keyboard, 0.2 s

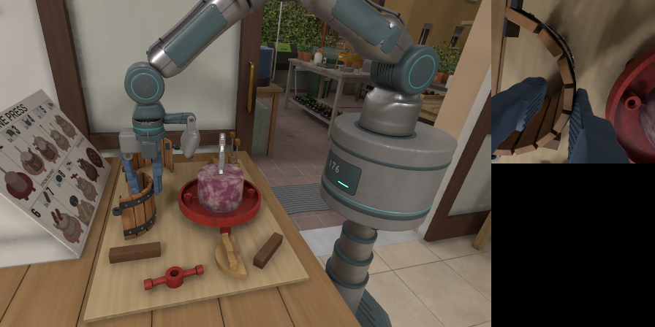R -194 363 574, 0 100 0, 97 0 25, 30. Base. Camera 466, 3 44 90, 100 -7 0

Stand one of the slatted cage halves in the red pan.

> r1 x23
